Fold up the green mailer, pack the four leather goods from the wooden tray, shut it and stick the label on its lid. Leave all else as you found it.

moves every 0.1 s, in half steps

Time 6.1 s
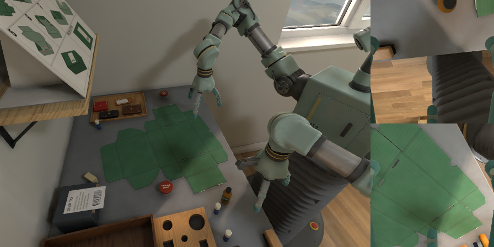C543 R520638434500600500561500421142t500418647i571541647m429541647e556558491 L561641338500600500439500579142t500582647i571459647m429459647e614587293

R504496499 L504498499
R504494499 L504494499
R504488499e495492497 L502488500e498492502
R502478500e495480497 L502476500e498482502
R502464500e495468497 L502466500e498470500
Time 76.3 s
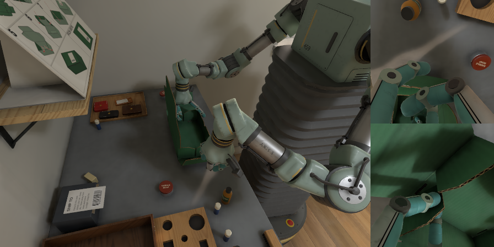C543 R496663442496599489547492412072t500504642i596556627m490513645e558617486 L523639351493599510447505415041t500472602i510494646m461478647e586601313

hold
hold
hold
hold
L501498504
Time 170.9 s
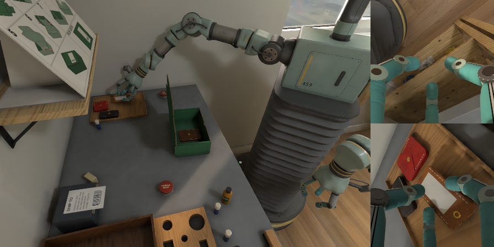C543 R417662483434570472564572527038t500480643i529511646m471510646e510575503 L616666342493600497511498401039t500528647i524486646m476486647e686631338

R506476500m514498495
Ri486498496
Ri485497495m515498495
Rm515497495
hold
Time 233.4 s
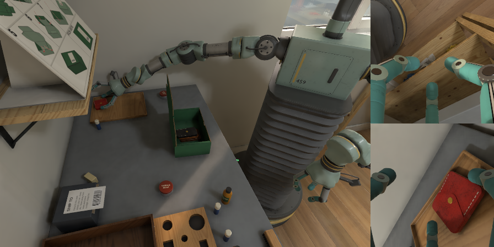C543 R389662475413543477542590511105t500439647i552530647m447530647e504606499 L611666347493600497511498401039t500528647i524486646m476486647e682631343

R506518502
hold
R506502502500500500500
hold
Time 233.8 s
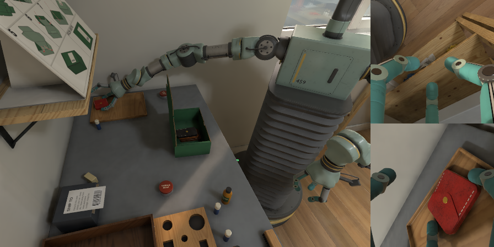C543 R389664475413544477542590511105t500439647i552530647m447530647e504609498 L611666347493600497511498401039t500528647i524486646m476486647e682631343

hold
hold
R506498504t500505500i497498500m503498500
R508500503t500512500i490494500m510494500
R510502501m510494500
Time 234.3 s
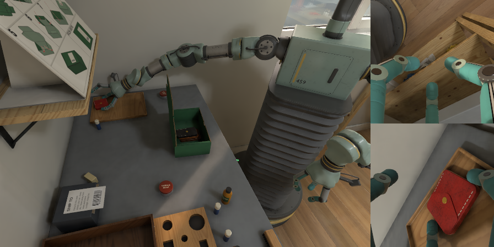C543 R389664476413544477542590511097t500444647i549528647m451528647e504609498 L611666347493600497511498401039t500528647i524486646m476486647e682631343

R510502501t500508500i490494500m510494500
R508500501t500504500i501502500m499502500
Rt500503500
Rt500504500
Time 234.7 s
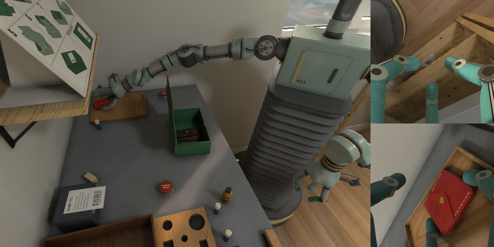C543 R389665476413544477542590511088t500453647i548526647m452527647e505610498 L611666347493600497511498401039t500528647i524486646m476486647e682631343

Rt500502500i493497500m507497500
Rt500506499i487493499m513493499
R506496502t500510497i480490497m520490497
R506488502t500510498i481491497m520491497
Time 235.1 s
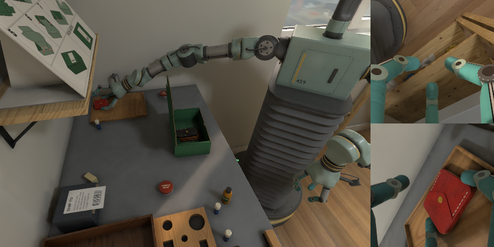C543 R389665476413544477542590511081t500457646i546524647m454524647e505610498 L611666347493600497511498401039t500528647i524486646m476486647e682631343

R508478503
R514460505t500492502i494501501m506500501
R520450507i493501501m507501501
R518456503i492501500m508501500
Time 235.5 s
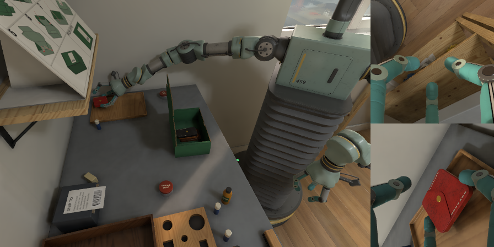C543 R390662476413544477542590511077t500460646i545521647m455521647e505605502 L611666347493600497511498401039t500528647i524486646m476486647e682631343

R514474501i490501499m510501499
R508488499i488500499m512500499
Ri487500499m513500499
Ri486499499m514499499
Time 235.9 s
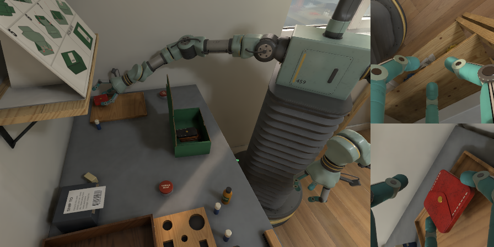C543 R391658476413544477542590511081t500455647i545524647m455523647e505602504 L611666347493600497511498401039t500528647i524486646m476486647e682631343

Ri485498499m516499498
Ri484497499m517499498
Ri483497499m518498498
Ri482496498m518497498
Ri481496498m519497497
Ri480496497m520496497
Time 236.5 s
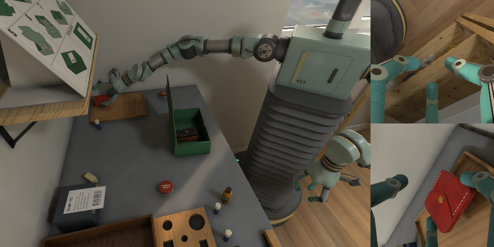C543 R391658476413544477542590511081t500455647i544524647m456524647e505602504 L611666347493600497511498401039t500528647i524486646m476486647e682631343

Ri479495497m521496497
Rt500502500i487499498m513499498
R514492507t500505500i497501500m504501500
R520486507502502500500t500505500i499501500m501501500
R525480510t500501500m502500500
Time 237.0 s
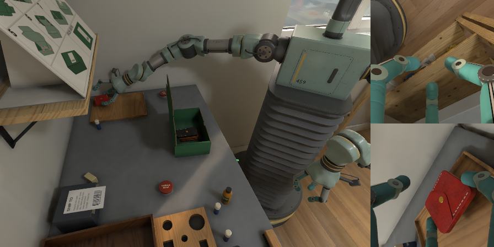C543 R391657476413544477542590511080t500458647i545525647m455525647e505601506 L611666347493600497511498401039t500528647i524486646m476486647e682631343

R524478506t500503499i492496499m508496499
R526482500502500498500t500507498i485493498m515492498e494446496
R524484496t500512497i479489497m521489497e489438485
R526478500i479491497m521491497
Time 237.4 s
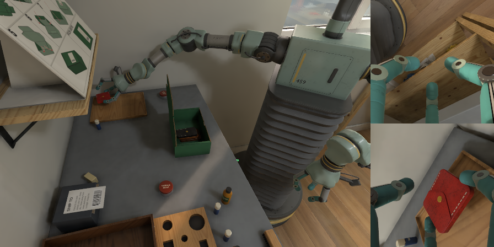C543 R395655477413545479543589513072t500466645i545521646m455521646e505592506 L611666347493600497511498401039t500528647i524486646m476486647e682631343

R534472506i480493497
R543460511504506496500
R551452509515514489500
R554446502527522482500
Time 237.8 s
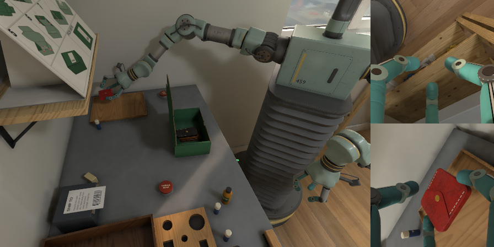C543 R401650477414547482545588514066t500472644i544519646m456518647e503575501 L611666347493600497511498401039t500528647i524486646m476486647e682631344

R562444494535526478500
R561446490534528476500m519496497
R547460491525520482500
R526478494513512489500
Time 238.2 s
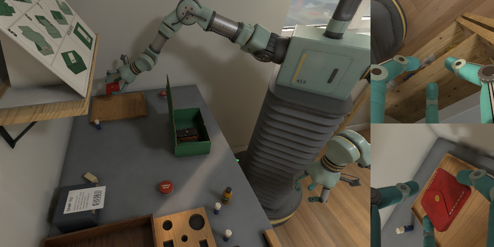C543 R410641477419558504558578522066t500472644i544518646m456518647e504553475 L612666347493600498511498401039t500528647i524486646m476486647e682631344

hold
hold
hold
hold
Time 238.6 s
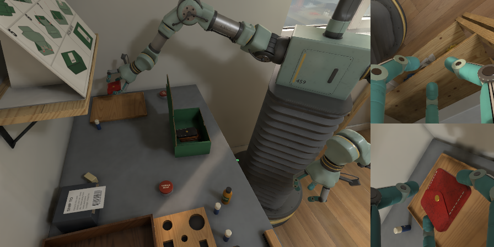C543 R411641477421560507560577522066t500472644i543518646m456518647e505552471 L611666347493600497511498401039t500528647i524486646m476486647e682630343

hold
hold
R502496500
hold
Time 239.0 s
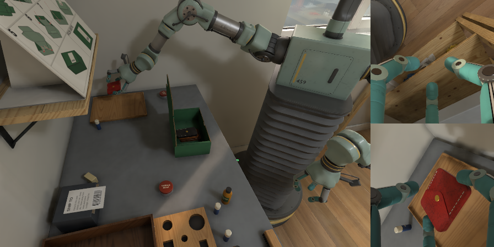C543 R411641477421560507560577523066t500472644i543518646m456518647e505552471 L612666347493600498511498401039t500528647i524486646m476486647e682630343

hold
hold
hold
Re499504508
Re499504518
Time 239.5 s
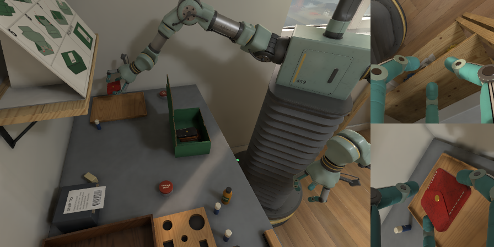C543 R411641477421560507560577523066t500472644i543518646m456518647e505552471 L611666347493600497511498401039t500528647i524486646m476486647e682630343

Re500504526
Re500506526
Re498508526
Re498508528
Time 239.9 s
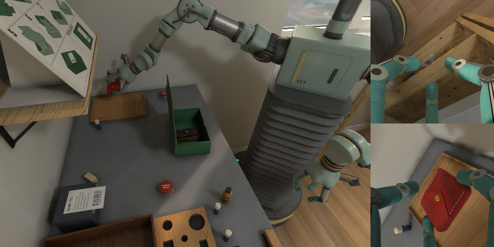C543 R411641477421560507560577523066t500472644i543518646m456518647e505552477 L611666347493600497511498401039t500528647i524486646m476486647e682631343

Re498508528
Re498512532
Re500512532
Re500514534
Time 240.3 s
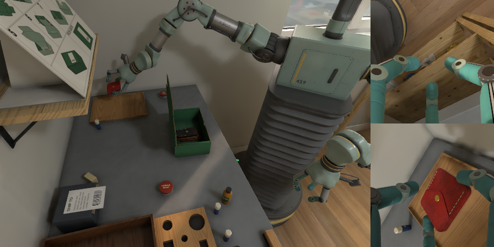C543 R411641477421560507560577523066t500472644i543518646m456518647e505553483 L611666347493600497511498401039t500528647i524486646m476486647e682631343

Re500514534
Re500516536
Re501520538
Re501524540
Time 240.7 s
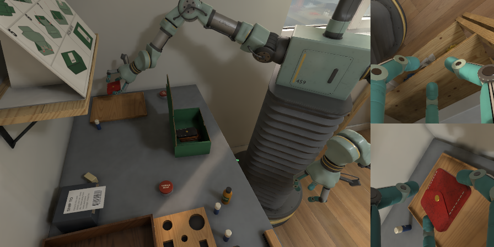C543 R411641477421560507560577523066t500472644i543518646m456518647e505555490 L611666347493600497511498401039t500528647i524486646m476486647e682630343

Re501526542
Re501528540
R504496502e501532542
Re503534540
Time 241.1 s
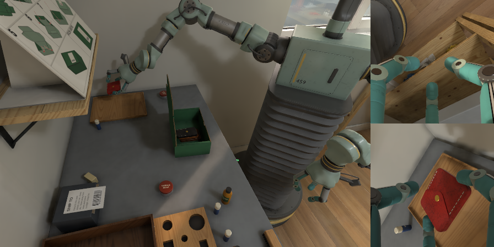C543 R411641477421560507560577523066t500472644i543518646m456518647e506559498 L611666347493600497511498401039t500528647i524486646m476486647e682631343

Re503536540
Re505538540
R504496504e502540536
Re502540532
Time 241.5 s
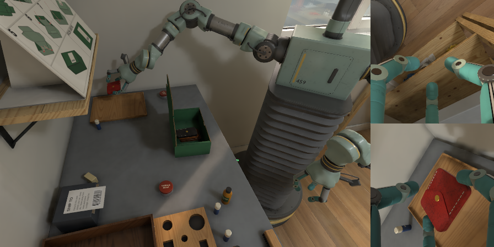C543 R411641477421560507560577523066t500472644i543518646m456518647e507565505 L611666347493600497511498401039t500528647i524486646m476486647e682631343

Re502540528
Re502538524
R514486499508506497500
R534466496519516489500e496514500
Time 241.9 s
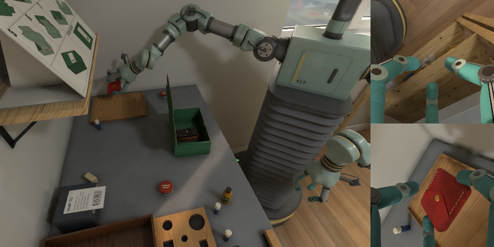C543 R411641477421560508561576523066t500472644i543518646m456518647e508570509 L611666347493600497511498401039t500528647i524486646m476486647e682631343

R548454493527522482500
R551454491527520480500
R544462495525516482500
R538466497521516487500
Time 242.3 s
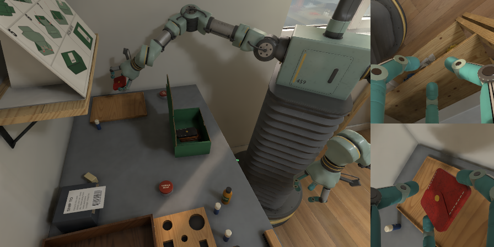C543 R420633476430566528572564527066t500472644i543518646m456518646e507570508 L612666347493600498511498401039t500528647i524486646m476486647e682631343

R542464499523516484500
R558462500527514480500
R580464505528506476500
R601472511526494476500
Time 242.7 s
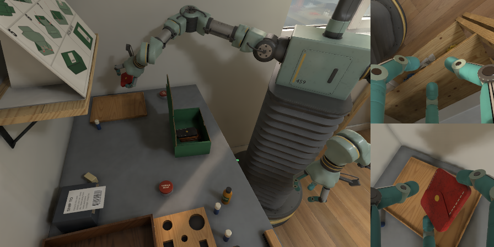C543 R428629476439568542579553530066t500472644i543518646m456518646e506570506 L611666347493600497511498401039t500528647i524486646m476486647e682631343

R616484520522482474500
R626492528518476471500
R632496531518474469500
R632498531518474467500e546430529
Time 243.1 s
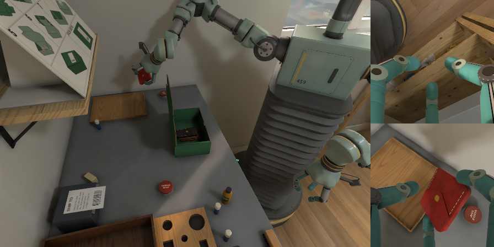C543 R448627479445571543582536546066t500472644i543518646m456518646e513553509 L612666347493600497511498401039t500528647i524486646m476486647e682630343

R632500529518474467500e546440527
R632498529518474467500e543448521
R634498527518472469500e543448519
R634496527518472469500e543452517
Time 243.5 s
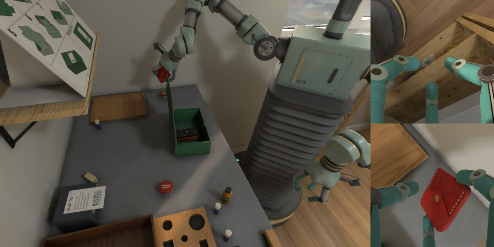C543 R471627484452576543577514562066t500472644i543518646m456518646e521543514 L611666347493600497511498401039t500528647i524486646m476486647e682631343

R627498518514476469500e535460510
R614502492506482470500e520472497
R591506458494492472500e499486482
R571510421482502475500e478502469
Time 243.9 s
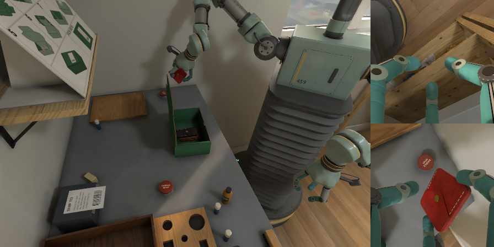C543 R492628482461583540570498571066t500472644i543518646m456518646e526537515 L612666347493600497511498401039t500528647i524486646m476486647e682631343

R555512396472512478500e463516462
R548514385468516478500
R546514381466518478500
R546514381466516478500
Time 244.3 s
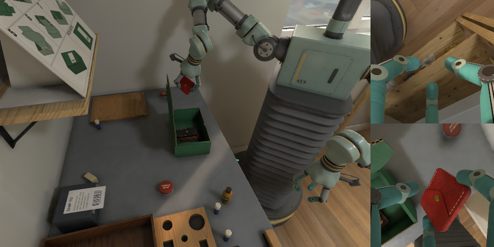C543 R501631462476593527576500565066t500472644i543518646m456518646e519540508 L611666347493600497511498401039t500528647i524486646m476486647e682630343

R546514381466516478500
R544514381465516480500
R541516385465518484500
R531518398467522492500
